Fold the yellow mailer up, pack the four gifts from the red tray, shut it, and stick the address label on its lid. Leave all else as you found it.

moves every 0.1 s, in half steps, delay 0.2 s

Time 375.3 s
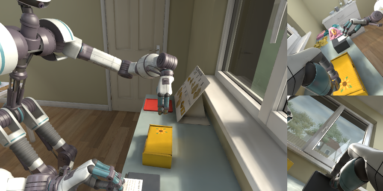C523 R482619343592538493537407497000t522550653i530568654m506568655e315599319 L522602433499600494502506600000t521447652i531436655m506439653e468580552

Rm501489495
hold
hold
R497498500
R497490500
R497484500
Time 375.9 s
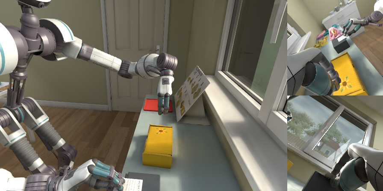C523 R483619343593537493537407497000t522552652i530567654m506567654e315599319 L522602433499600494502506600000t521447652i531436655m506439653e468580552

R497476500
R498446499e497478485
R503416505t502520492i499485493m501492496e500474482
R522422536500502500500t502516494i499488494m501493496e518506500
R541452576t501514495i499489495m500494497e545546524
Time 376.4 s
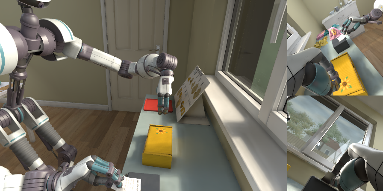C523 R482613343592538494538407497000t522552652i530566654m506566654e314596317 L522602433499600494502506600000t521447652i531436655m506439653e468580552

R554476599498504499500t502516494i498488495m500493496e563570539
R555488603498504499500t502519493i498486494m500492496e571570543
R553496603t503522491i498484493m501491495e576566547
R553496603500502500500t503523490i499483492e579562549
R553496603500502500500e580560553
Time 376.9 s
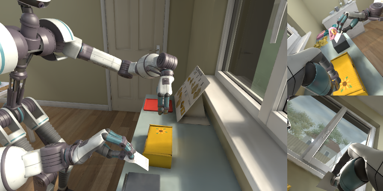C523 R492601361592538491537407497000t522552652i530566654m505566654e325606323 L522602433499600494502506600000t521447652i531436655m506439653e468580552

R553500603500502500500e583558560
R554502601500502500500e580554566
R555506600500502500500e579550571
R554514599500504500500e576548578
R550522593e566542577
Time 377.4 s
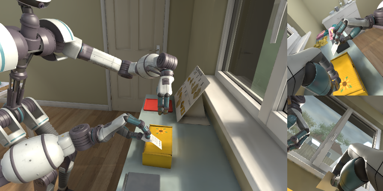C523 R505600386592537488537407496000t521552652i528566654m506566654e346621337 L522602433499600494502506600000t521447652i531436655m506439653e468580552

R533516561t503520492i501484494m501492496e540526552
Rt503521491i501483493e516508518
Rt502518493i501485494
Rt501514495i500488495m500494497
hold
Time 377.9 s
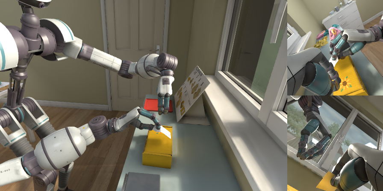C523 R515604405592537486537407495000t522552652i529566654m506566654e359630352 L523602434499600494502506600000t521447652i531436655m506439653e468580552

R502514501 L508502481
R502538501 L519506443500498500500
R498552499 L524512411e525498422
R495544496 L522520401500496500500e523498418
R494530498 L516530405
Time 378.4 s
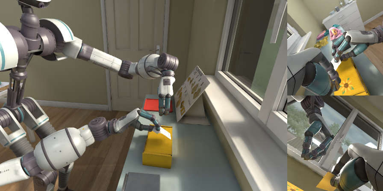C523 R515607405592537487537407495000t522552652i530566654m505566654e358630353 L524602429499600493502507600000t521447652i531436655m506439653e470580548

R492526504 L510544410498494499500
R493518502 L506542433
R497510500 L502526466
L502504491
hold
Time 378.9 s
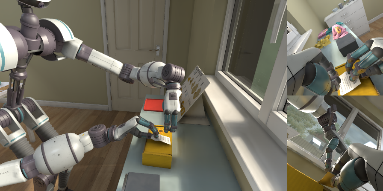C523 R513615404592537487537407495000t522552652i530566654m505566654e354632355 L528611406498600494498506600000t521447652i531436655m506439653e473582528

hold
hold
hold
L501524493
L502544488
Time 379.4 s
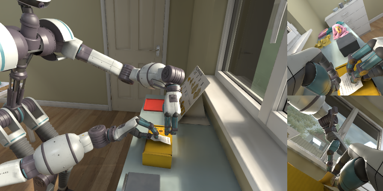C523 R513615404592537487537407495000t522552652i530566654m505566654e354632355 L528611405499600493498507600000t521447652i531436655m506439653e473582528

L500550490
L501532496
L500526500
L500522500
Rt501518493i499486494m501495497 L500522500
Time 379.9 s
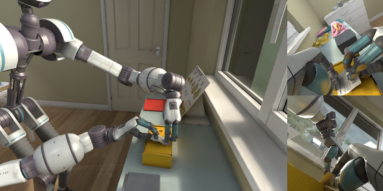C523 R514616404592537487537407495000t522552652i530566654m505566654e354632355 L528619403499600493498507600000t521447652i531436654m506439653e472585526

Rt501521491i499484492m501494496
Rt502523490i499482492m501493496
hold
Ri499482492
Rt501512496i499491496m500496498
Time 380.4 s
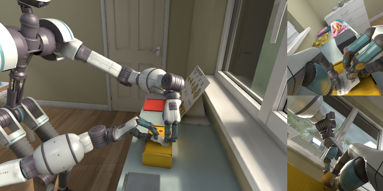C523 R514616404592537487537407495000t522552652i530566654m506565653e354632356 L528619403500600492498508600000t521447652i531437654m506439653e472586526

Rt499500500i499500500m499500500
Rt500499500i500501500m500501500
hold
Rt500500499i501501500m501502500
Rt501500500
